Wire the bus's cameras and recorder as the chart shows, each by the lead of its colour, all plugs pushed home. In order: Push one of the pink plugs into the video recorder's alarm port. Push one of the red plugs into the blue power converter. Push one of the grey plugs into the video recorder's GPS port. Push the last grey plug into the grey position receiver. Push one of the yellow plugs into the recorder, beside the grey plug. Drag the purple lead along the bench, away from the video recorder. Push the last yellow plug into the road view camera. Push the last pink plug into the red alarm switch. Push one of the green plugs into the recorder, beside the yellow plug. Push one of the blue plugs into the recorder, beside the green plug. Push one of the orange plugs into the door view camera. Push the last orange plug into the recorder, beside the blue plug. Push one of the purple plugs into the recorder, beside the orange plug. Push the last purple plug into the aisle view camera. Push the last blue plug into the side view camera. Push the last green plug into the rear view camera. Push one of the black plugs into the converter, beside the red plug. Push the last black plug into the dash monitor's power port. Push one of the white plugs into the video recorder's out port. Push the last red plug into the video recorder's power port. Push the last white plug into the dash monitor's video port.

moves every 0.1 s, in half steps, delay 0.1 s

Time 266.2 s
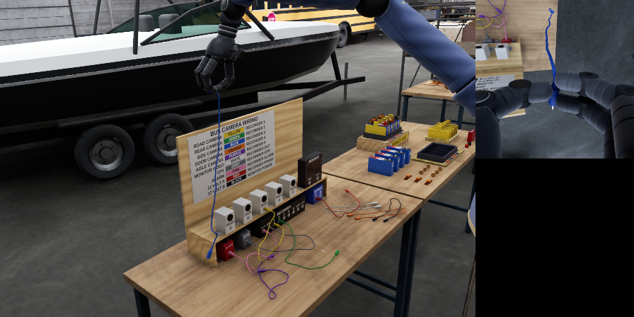C520 R474559578469595495433474431003t500486659i515509660m485513661e609493605

hold
hold
hold
hold
hold
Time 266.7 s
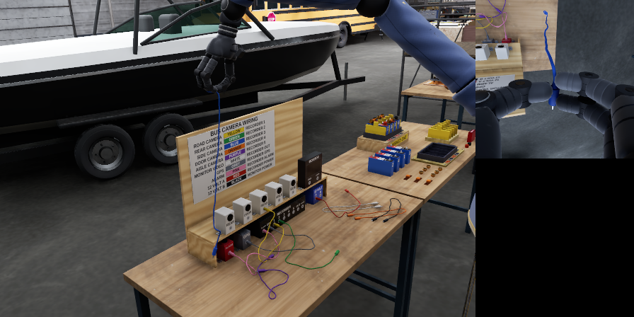C520 R474558578469595495433474431003t500486659i515509660m485513661e609493605

hold
hold
hold
hold
hold
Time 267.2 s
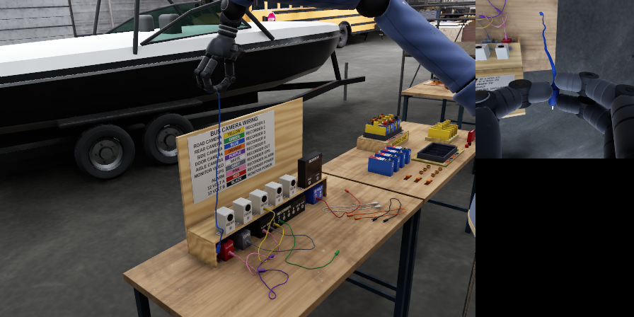C520 R474558578469595495433474431003t500486659i515509660m485513661e609493605

hold
hold
hold
hold
hold
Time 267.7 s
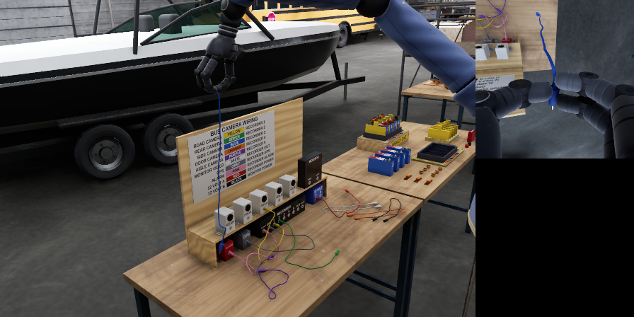C520 R474558578469595495433474431003t500486659i515509660m485513661e609493605

hold
hold
hold
hold
hold
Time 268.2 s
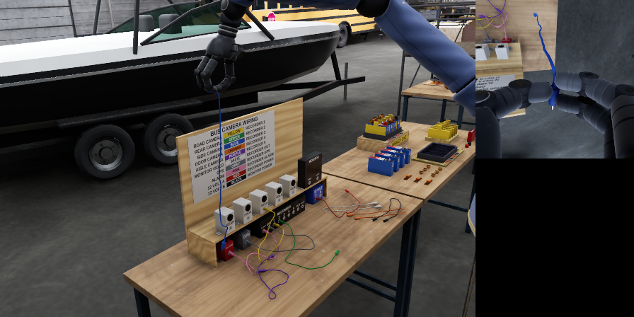C520 R474558578469595495433474431003t500486659i515509660m485513661e609493605

hold
hold
hold
hold
hold
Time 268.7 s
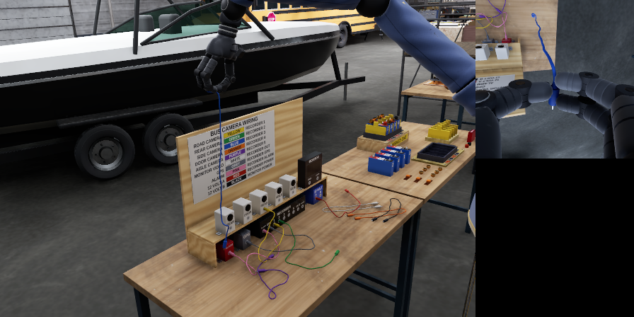C520 R474558578469595495433474431003t500486659i515509660m485513661e609493605

hold
hold
hold
hold
hold
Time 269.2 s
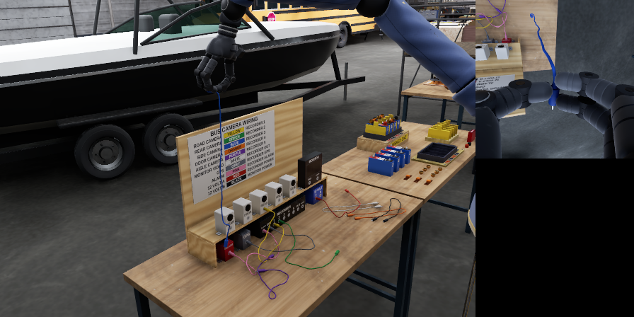C520 R474558578469595495433474431003t500486659i515509660m485513661e609493605

hold
hold
hold
hold
hold
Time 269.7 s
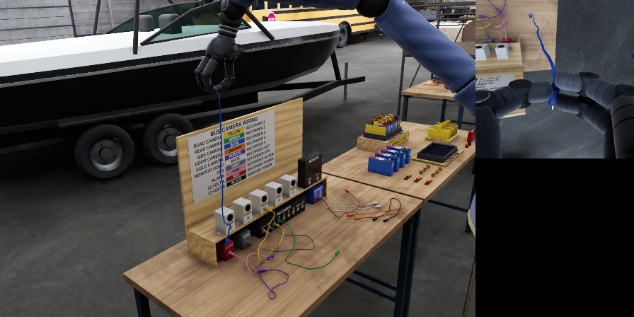C520 R474558578469595495433474431003t500486659i515509660m485513661e609493605

hold
hold
hold
hold
R509500495
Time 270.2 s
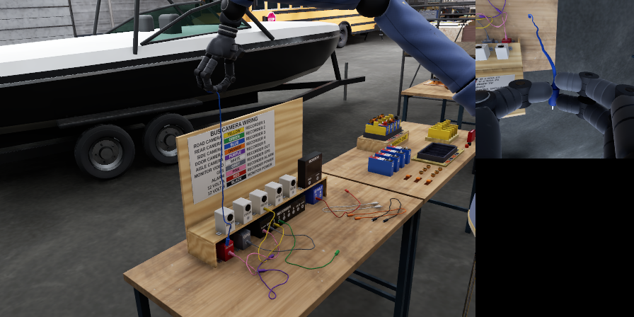C520 R474558578469595495433474431003t500486659i515509660m485513661e609493605

R517504496
R527506498
R533510497
R541514496
R549518495
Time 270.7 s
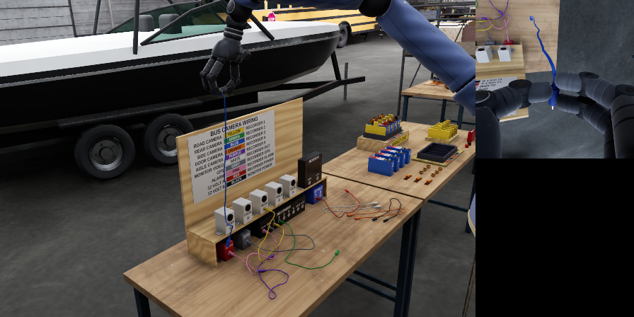C520 R480562578469595495433474431003t500486659i515509660m485513661e614493613

R557522496
R563526495e533508551
R571530496e538508554
R580532496e542510559
R588536495e545516565
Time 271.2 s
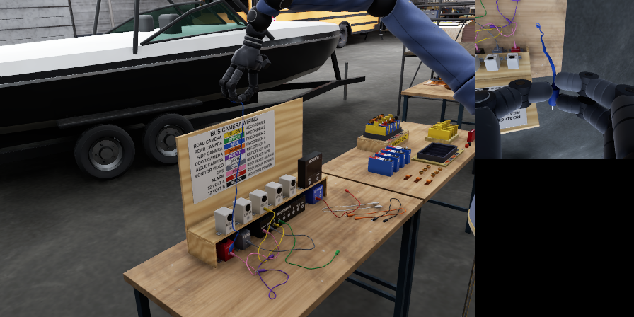C520 R497569578468595495433474431003t500486659i515509660m485513661e625494628

R594538496e547518566
R596540496e549522564
R596542496e547522562
R592540495e544522555
R584536494e541522549
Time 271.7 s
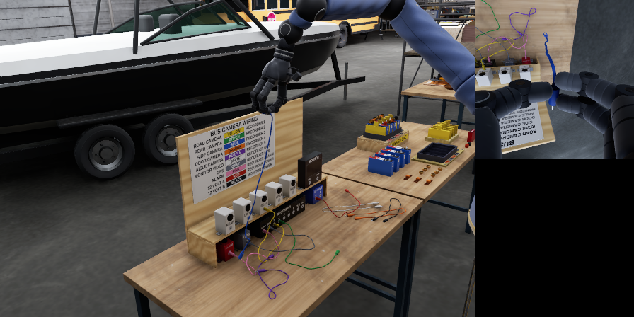C520 R521580577468595495433473431003t500486659i515509660m485513661e639498644

R576532495e536522542
R567530498e533522539
R564542507e532528543
R562560521e533540551
R560582543e537554562
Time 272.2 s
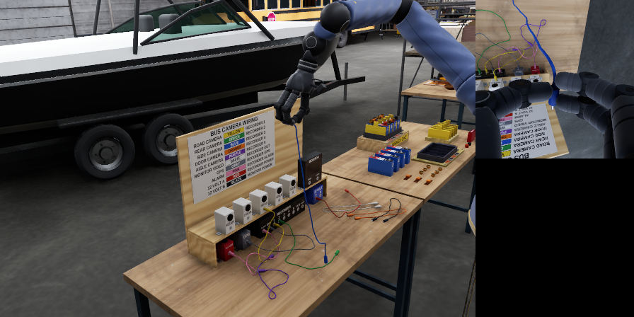C520 R538592579469595495433474431003t500486659i515509660m485513661e648504655

R558596557e544566569
R555602567e548574570
R552598570e549576566
R544596573e547576562
R536592572e546576555
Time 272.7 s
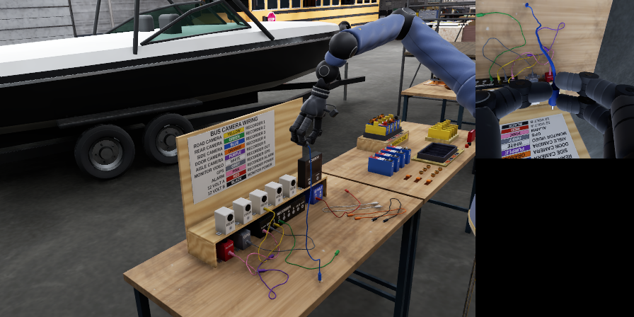C520 R552618597469595494433474431003t500486659i515509660m485513661e660521671

R530590571e545576551
R530590573e548576548
R527592575e548574544
R524592572e547574539
R522594570e543572535
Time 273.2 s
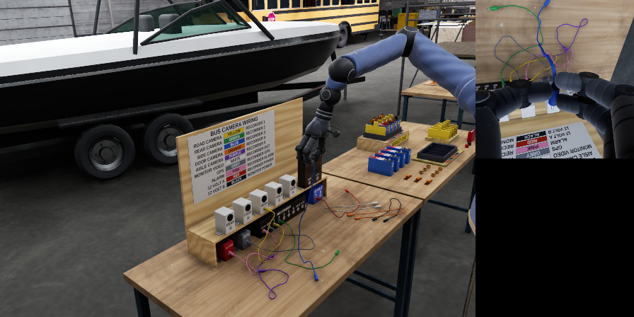C520 R558642617469595494433474431003t500486659i515509660m485513661e672540683

R520594570e542570531
R516596569e539568526
R512596569e537564524
R510596568e530560519
R508598568e524554516
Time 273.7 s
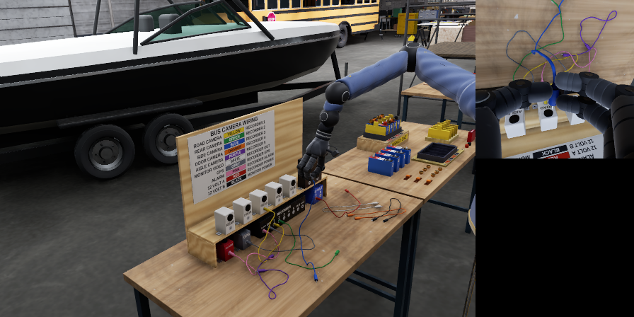C520 R562669636470595494433474431003t500486659i515509660m485513661e680555689

R506600566e518552513
R503600563e509546509
R500600565e505546509
R496600564e493542505
R495602562e484538502
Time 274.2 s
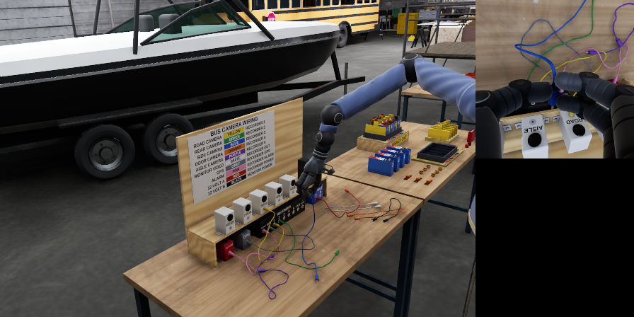C520 R562696654470595494432474431003t500486659i515509660m485513661e681566691

R491600559e478538501
R487598561e472540500
R487600561e460538496
R483602560e451542493
R477596557e449544492
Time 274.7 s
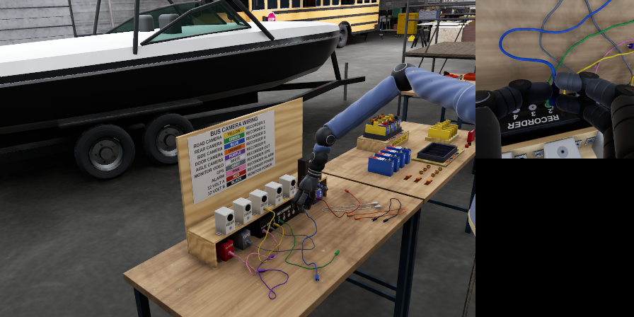C520 R559723670470595494432474431003t500486659i515509660m485513661e672576690

R473588557e445542490
R472574550
R476552537e463546492
R478524525
R488508510e492530497
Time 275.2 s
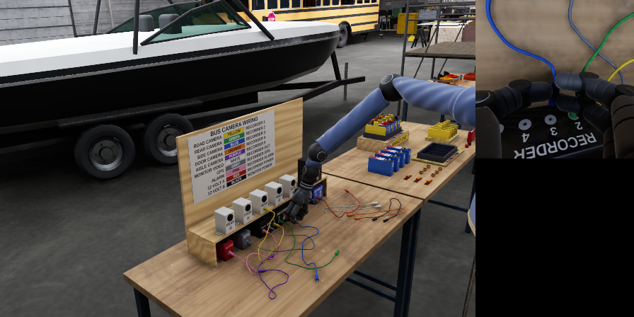C520 R553741683470595494432474431003t500486659i515509660m485513661e662585688

hold
hold
hold
hold
hold
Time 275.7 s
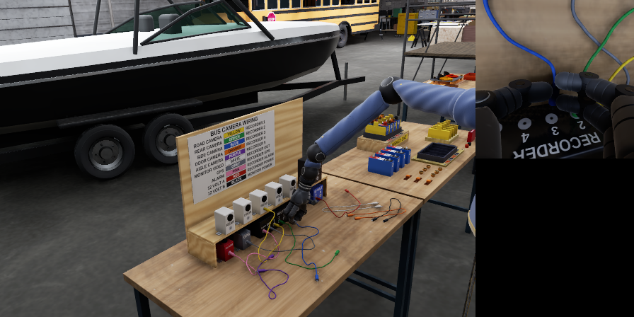C520 R552741683469595494433474431003t500486659i515509660m485513661e662587688

R500496500
hold
R500496500
R500496498
hold
hold
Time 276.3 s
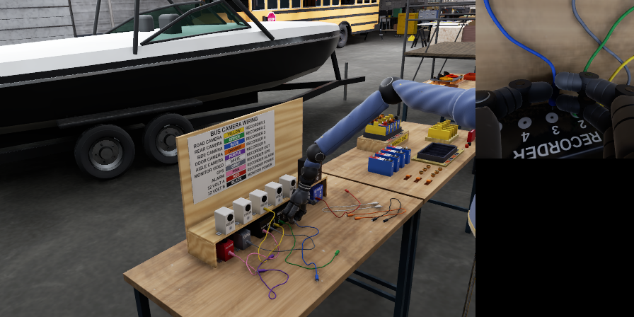C520 R551741684469595494433474431003t500486659i515509660m485513661e662587688

hold
R497492504
R493488507
R491488509e498520500
R491494507e502524498
R495500507e498522498
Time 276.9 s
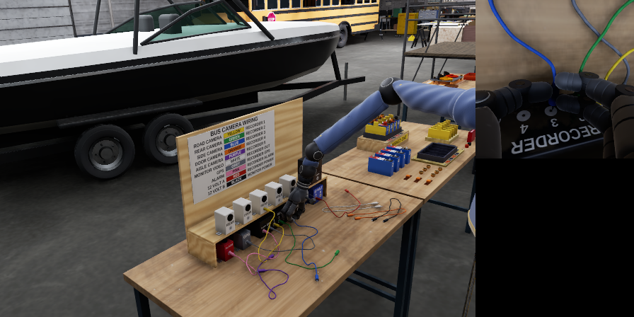C520 R550740685469595494433474431003t500486659i515509660m485513661e662589688

R493502507e492522497
R491500507e494524497
R493496507e496518497
R495494503
R498494502
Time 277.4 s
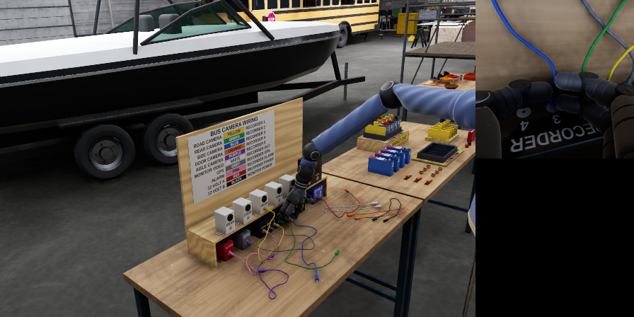C520 R548741687470595494433474431003t500486659i515509660m485513662e662592688

hold
hold
R495494503
R491494507
R489494508
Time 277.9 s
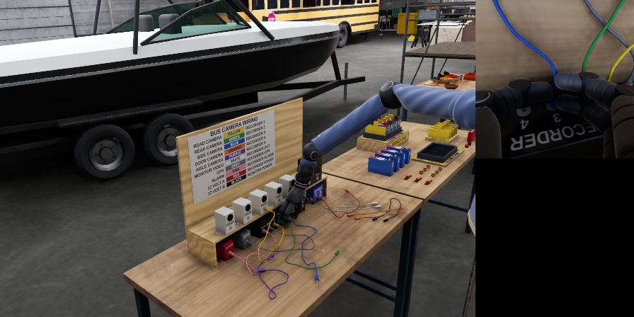C520 R547741688470595494433474431003t500486659i515509660m485513662e662592688

R486494510
R484494512
R484494512
R484494512
R484494514
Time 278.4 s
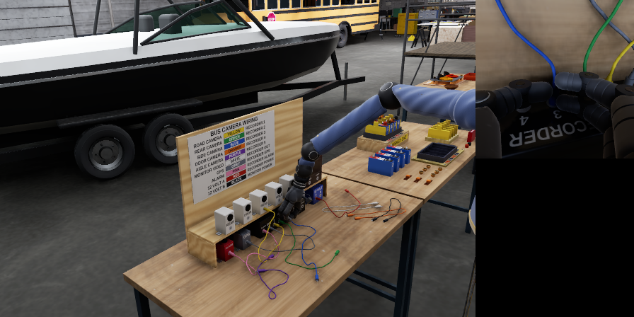C520 R546741689470595494433474431003t500486659i515509659m485513662e660593687

hold
R484494514
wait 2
R489494508t500513491i500491495m500487492
R493494503t500505496i500499498m500495496
R496494501t500494500i500509500m500505498
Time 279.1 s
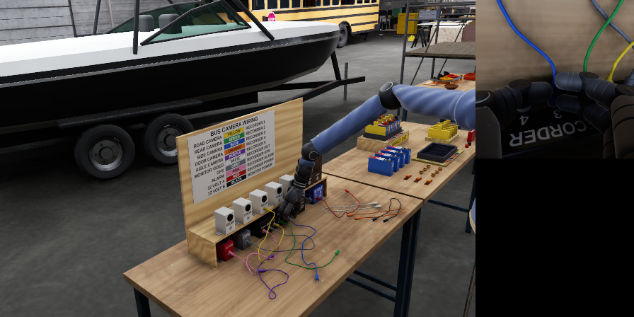C520 R546741689469595494433474430003t500486659i515509659m485513661e661593687

R498492498t500491501i500512501m500509499
Rt500490502i500513502m500509500
R501488494t500495500i500506501m500510501
R512476490t500499499m500510501
R531464484500498500500m500509501
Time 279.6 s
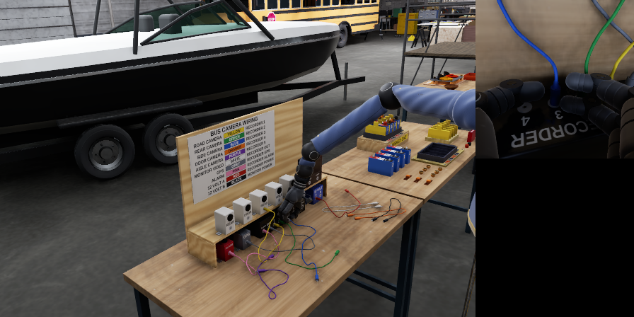C520 R547740689469595494433474431023t500476659i515522660m485522660e663592688

R565458483500492498500m500502501e568492516
R589452485503484496500m500497500e588492519
R606456494505476497500e596490518
R609462498505470495500e591488514
R613472505505466493500e583490510
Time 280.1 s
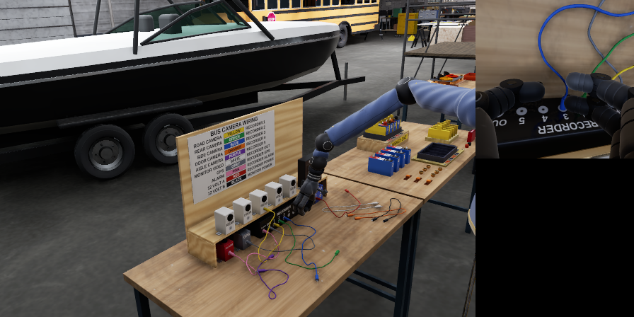C520 R569730686472596493444478420023t500477659i515522660m485522660e686588693

R612478507505462493500e584494506
R614486511507460493500e582504504
R617492513509458493500e585508501
R617496513511456494500
R615500513511456494500
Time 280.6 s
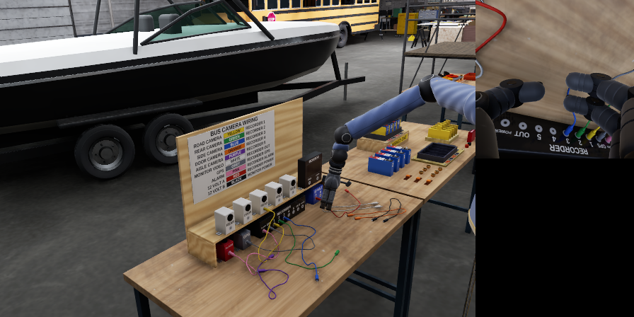C520 R599727690480598492475487404023t500477659i515522660m485522660e711588693

R615506513509458495500
R611510515509460495500
R605514514509464497500
R589516511508470499500
R564518507506482499500
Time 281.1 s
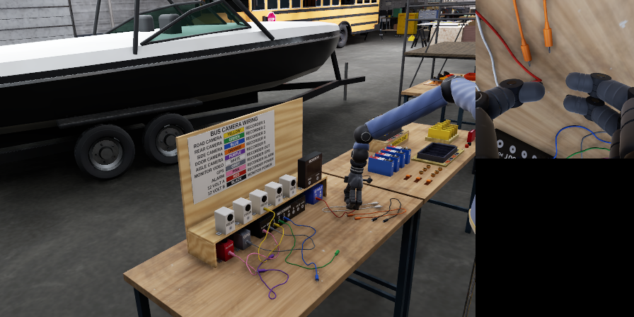C520 R626730694485599494509495400023t500477659i515522660m485522660e733590690

R538516504502490498500
R516510500
R506502499
R502496498502500500500
hold
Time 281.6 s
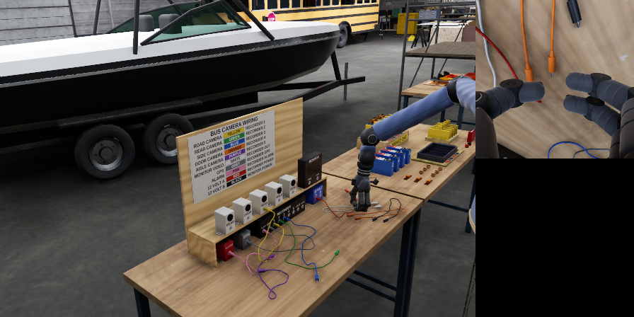C520 R631733695486599494513496401023t500477659i515522660m485522660e736590689

R503496496
hold
hold
R506510499500498500500
R514524500500496500500
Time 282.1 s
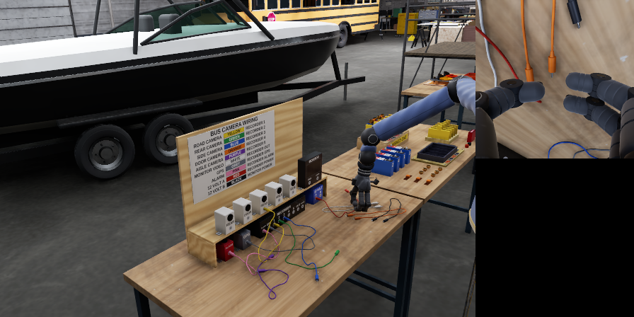C520 R632734695486599495514497401023t500477659i515522660m485522660e736590689

R522538503500494500500
R522542503500494500500
R516542500
R508536499
R504528499
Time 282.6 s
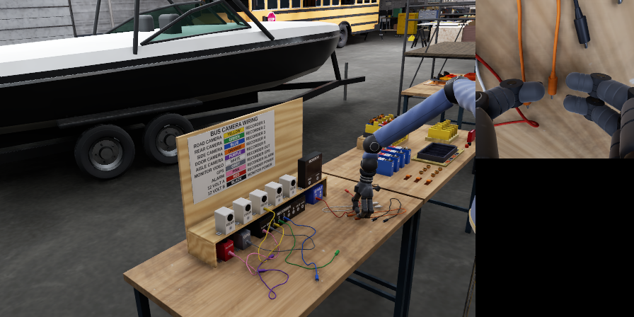C520 R635745696486599494517496402023t500477659i515522660m485522660e732590690

R502518498
R501510496
R503504496
R502500498
hold
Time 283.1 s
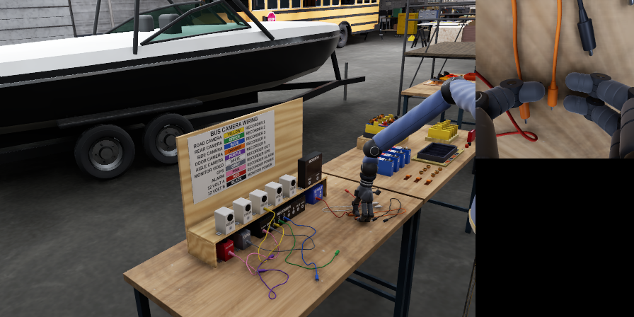C520 R636748696486599494517496402022t500477659i515521659m485522660e730591691

Ri500500501
hold
Rt500504500i500497501m500496500
R502496498t500505500i500496501m500495500
R502494498i500496501m500495500
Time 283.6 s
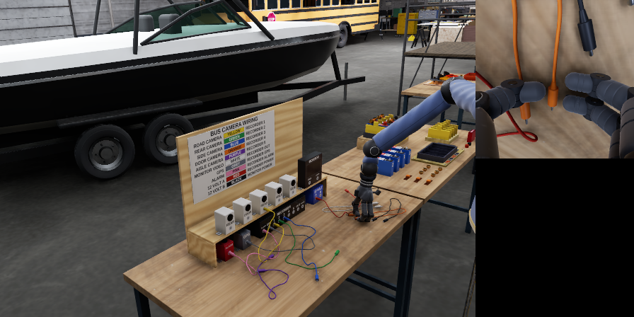C520 R636748696486599494517496402017t500480659i515519660m485519660e730591691

Rt500504500i500495500m500495500
R501496496t500503500i500495500m500495500
Rt500503500
Rt500501499i500499499m500498499
Rt500502498i500498499m500497499
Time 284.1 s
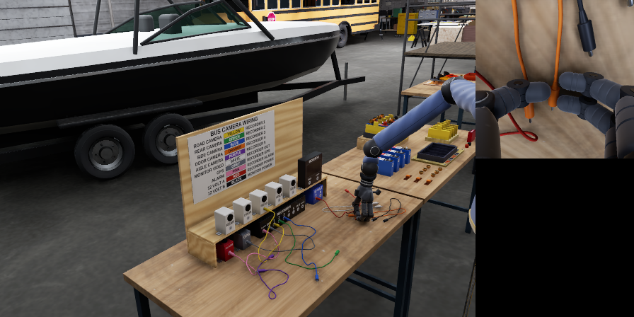C520 R636748696486599494517496402007t500484659i515514660m485513660e731591690

Rt500502498i500498499
hold
Rt500503499i500498500m500497499
hold
Rt500504498i500497499m500496498
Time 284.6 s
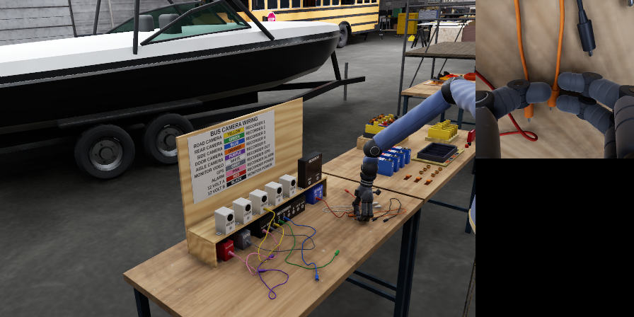C520 R636748696486599494517496402005t500485658i515512660m485513660e731591690

hold
Rt500505498i500496499m500495498
Ri500496498
Rt500506497m500494497
R500492498t500507497i500496498m500493497
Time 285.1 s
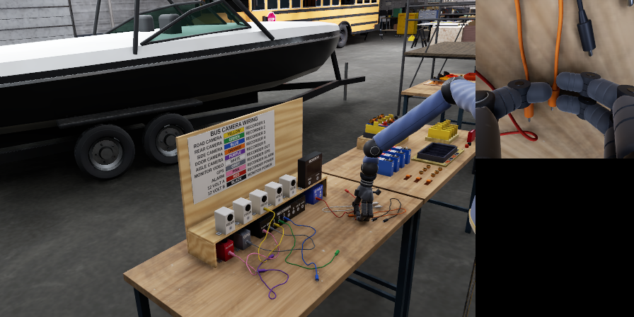C520 R636748696486599494517496402004t500485658i515511659m485513660e731591690

R502484498
R502468498t500508496i500495498m500492496
R503454496t500508495m500491495
R502450498t500509495i500494497
R500454498
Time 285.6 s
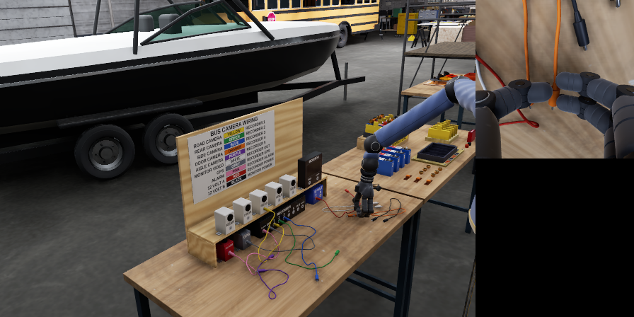C520 R636740696486599494517497402003t500486659i515510659m485513661e736590689

R500470498t500510495i500494497m500490495
hold
Rt500511493i500493496m500488494
hold
R500492498t500512493i500492496
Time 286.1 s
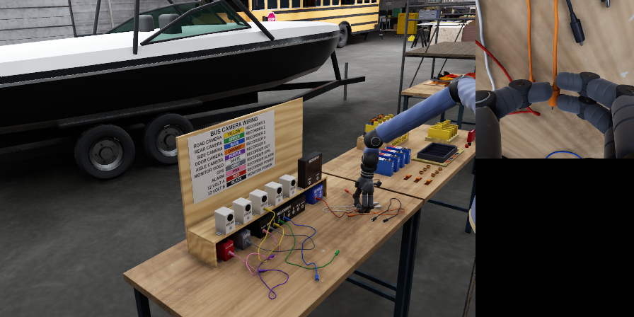C520 R636737696486599494517496402003t500486659i515510659m485513661e737589689

R501472496
R501446496500502500500t500513492i500491495m500487493
R496414497498508500500e534500489
R494388497496514499500t500514491i500490494m500486492e543504486
R490372499494518501500
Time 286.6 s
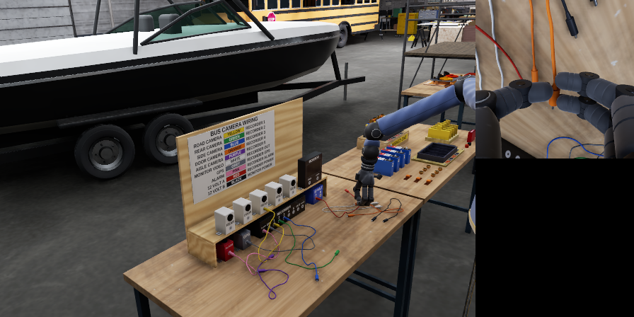C520 R635721696485599494512495401003t500486659i515509659m485513661e745590687

R490368499494520501500
R488368496493522507500
R488368496492522513500e552508479
R492368497489524517500e554514478
R492366499487526516500e546520479
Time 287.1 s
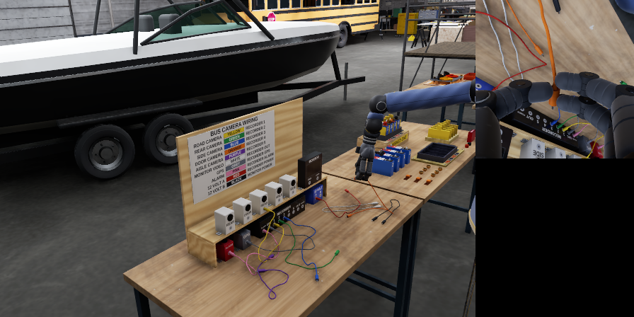C520 R632688696475596491493489401003t500486659i515509659m485513661e758591682

R490366499487526518500
R488366498487526518500
R490370497485524518500e529518484
R488366496485524520500
R488368496485524520500
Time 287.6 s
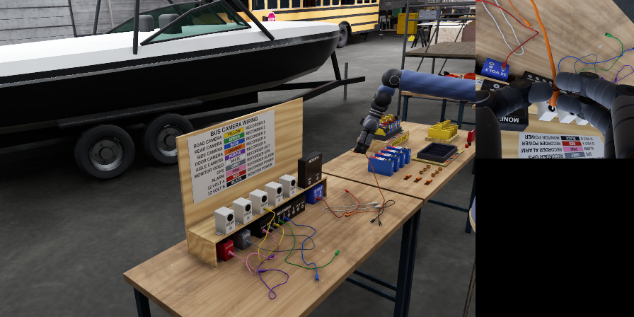C520 R628654696457590489474476407003t500486659i515509659m485513661e767595677

R490368497485524520500e513516492
R488368496485522520500e507518495
R490370497483522520500e505512497
R490368497483520520500e498510500
R492368497483518520500e496508501
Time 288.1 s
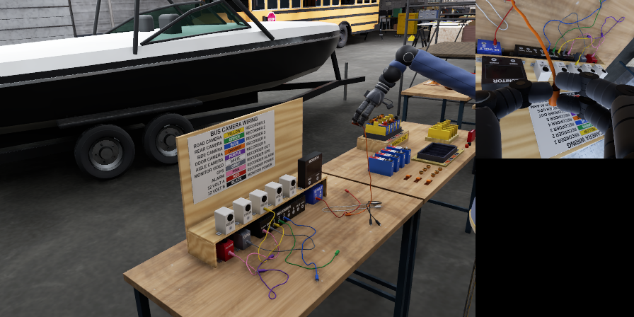C520 R625620696440579488461458418003t500486659i515509659m485513661e769598676

R492368497485516520500e491504505
R493372495487516518500e487498508
R493382495490512513500e484482510
R493396495491508507500e489460508
R493408495493506505500e493450507
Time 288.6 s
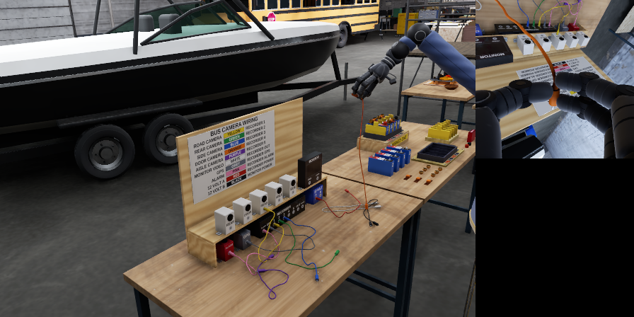C520 R623589696429570488458445428003t500486659i515509659m485513661e765595678

R495424495495504503500e495454505
R499438496498504502500e502458500
R501444496e502458498
R501444496498502502500e504460499
R499450496e507462497
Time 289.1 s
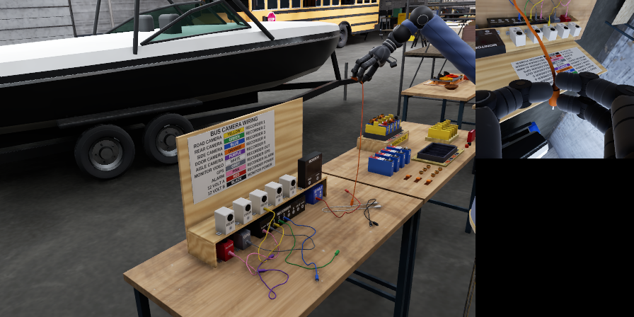C520 R622573696428568488456442431003t500486659i515509659m485513661e763583680

R501462496e505472497
R503478496e507486497
hold
hold
hold
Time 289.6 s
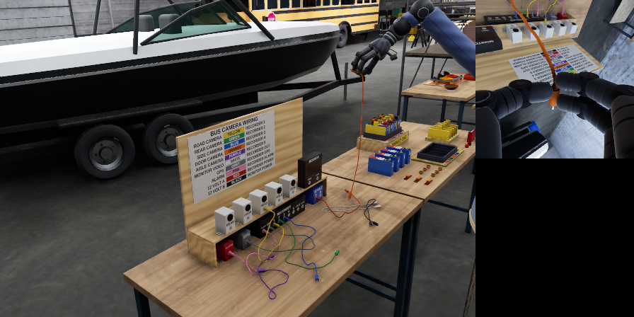C520 R622569696428568488456441432003t500486659i515509659m485513661e763579680

hold
hold
R503496494
R503496492
hold
